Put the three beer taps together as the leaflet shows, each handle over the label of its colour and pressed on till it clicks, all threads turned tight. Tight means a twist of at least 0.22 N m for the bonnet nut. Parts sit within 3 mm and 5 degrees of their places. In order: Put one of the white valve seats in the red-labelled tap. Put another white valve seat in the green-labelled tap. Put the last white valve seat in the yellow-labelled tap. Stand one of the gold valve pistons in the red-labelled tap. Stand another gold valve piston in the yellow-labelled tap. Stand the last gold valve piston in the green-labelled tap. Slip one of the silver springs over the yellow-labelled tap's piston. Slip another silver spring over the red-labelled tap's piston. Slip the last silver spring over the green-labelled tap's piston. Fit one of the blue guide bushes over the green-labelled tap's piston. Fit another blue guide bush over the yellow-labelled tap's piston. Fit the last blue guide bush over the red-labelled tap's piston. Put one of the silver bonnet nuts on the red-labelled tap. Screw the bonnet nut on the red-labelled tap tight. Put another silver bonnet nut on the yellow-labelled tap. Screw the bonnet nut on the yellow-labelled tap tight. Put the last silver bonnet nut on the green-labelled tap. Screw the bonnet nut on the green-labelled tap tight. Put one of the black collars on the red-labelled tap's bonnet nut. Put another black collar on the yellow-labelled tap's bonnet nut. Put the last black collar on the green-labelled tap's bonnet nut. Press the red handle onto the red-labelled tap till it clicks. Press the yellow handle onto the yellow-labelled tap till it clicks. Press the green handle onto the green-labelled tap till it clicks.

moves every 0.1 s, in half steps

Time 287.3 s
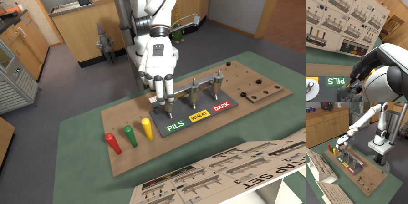C544 R503591351502600499481499402036t517537676i535593678m509596678r485560579l469559573e479487477

Rt503497501i499506500m500503500r500497509l501497507
Rt503499501i499503500r500499506l501498505
Rr500500504l502496505
Rt502501500r500500503l501498504
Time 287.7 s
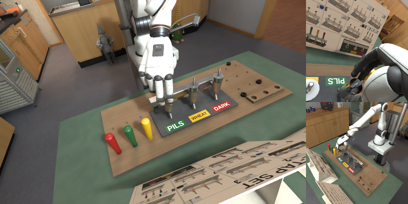C544 R503591351502600499481499402045t520533677i534600678m509600678r486558587l469556579e479487477

hold
Rr500500503l500500502
Rr500500503l500500502
Rr500500503
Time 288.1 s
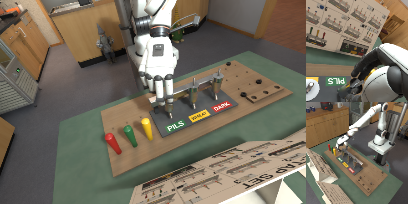C544 R503591351502600499481499402044t521534677i534600678m509600678r486557591l469555583e479487477

R498490500r500500503l501501501
R498480502
R498462502r500500501
R500448502
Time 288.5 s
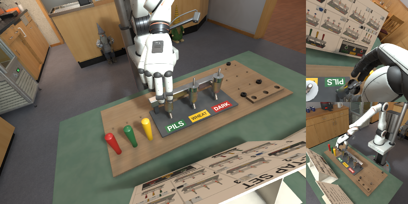C544 R503587351502600499481499402044t521534677i534600678m509600678r486557594l470556584e478486479

R500442500
R498448502
R498460502
R498476500
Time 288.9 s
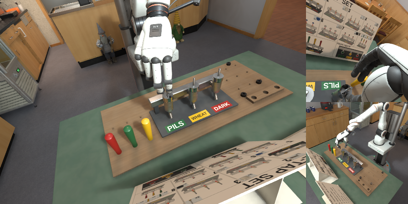C544 R503576351502600498481499402044t521534677i534600678m509600678r486557594l470556584e477485482

R500490500
hold
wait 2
Rt500499500i500501500
Rt500491502i499511503m499490493
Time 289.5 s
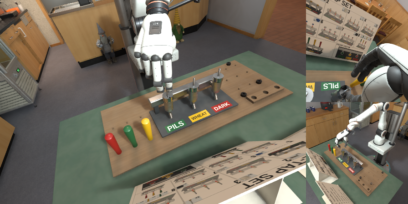C544 R503575351502600499481499402044t521534677i534600678m509600678r486557594l470556584e477486482

Rt500474503i495525503m498470472
Rt500460500i491538500m499466450
Rt500461496i492532497m501477442
Ri493523495m502491462
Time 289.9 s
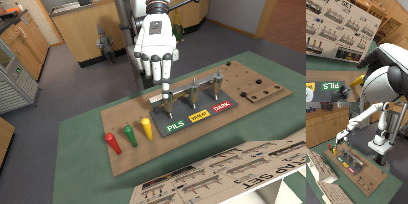C544 R503575351502600499481499402084t521496678i526638680m508563627r486557594l470556584e477486482

Rt500488497m501500481
Rm501499492
Rm500500495
hold
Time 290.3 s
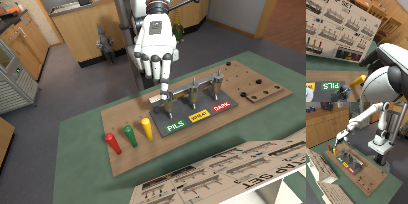C544 R503575351502600499481499402100t521484675i522648676m509562606r486557594l470556584e477486482

R502496502t500510501i499496501
R509492504500502500500t500516502i499491502
R523492509500504500500t500516501i500490501
R542496515500508500500t500513500i500489500
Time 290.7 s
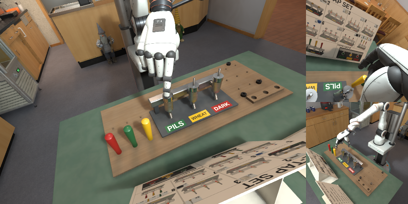C544 R507574352502600499479499402078t521500677i521638678m509562606r486557594l470556584e478485483

R563500519500510500500t500511500i500489500
R581502523500514500500t500513500i500488500
R590504528500516500500t500514500i500487500
R592506529502514500500t500511499i500488500
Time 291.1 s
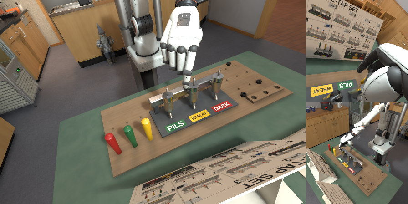C544 R524575358502600498468499405055t521516677i521622678m509562606r486557594l470556584e482486481

R592506529502514500500t500509495i500488498
R592506527502514500500t500508489i500488490
R592504527502514500500t501509484i501488484
R592506527502514500500t500504490i502489482
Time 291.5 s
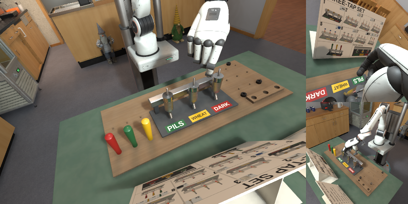C544 R545576364501600499457499410034t522529663i522605665m509562606r486557594l470556584e490488476

R590512528502514500500t501504489i502490488
R588518528502514500500t502508493i502491495
R588524526500514500500t501505495i500498499
R583534525500514500500i500497500
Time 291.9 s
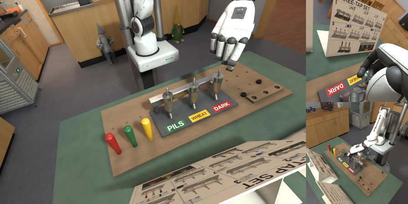C544 R565581369501600498447499415023t523535655i524596657m509562606r486557594l470556584e502493471

R579544526502514498500
R570556522502512498500t500501500
R562566519502510498500t501504500
R552576515502508498500t501504499i501497499m500500499r500500499
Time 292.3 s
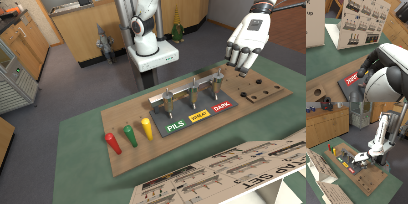C544 R580595374501600499439500421021t524536655i524595657m509562606r486557594l470556584e515502465

R539582512500506498500t500502500i500499500m501500500r500500499
R525584511500506498500t500502499i500497499m500500499
R516578507t501507498i501494498m500500497r500501497l500500497
R507566505500502498500t500501500i500501500m499500501r500500501l500500501
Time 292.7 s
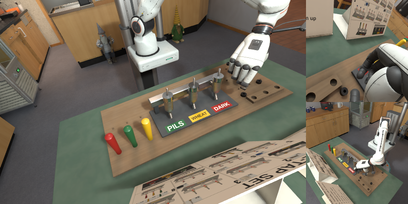C544 R586613376501600499436500423013t524541653i525590655m509562603r486557592l470556583e524510461

R502550502r500500501
R498530500l500500502
R498514500
hold
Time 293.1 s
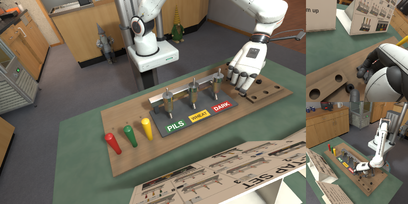C544 R587619376501600499436500423018t524539655i524594656m508562606r486557594l469556585e526513460

hold
R497498503
hold
R498498500
R498500500
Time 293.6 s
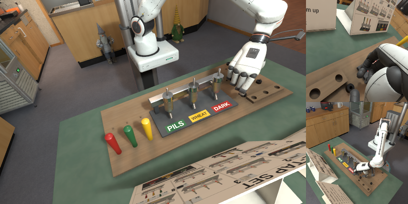C544 R587619376501600499436500423018t524539655i524594656m508562606r486557594l469556585e526512460

R498510500
R498520502498500502500
R498532502
R498534502498500502500
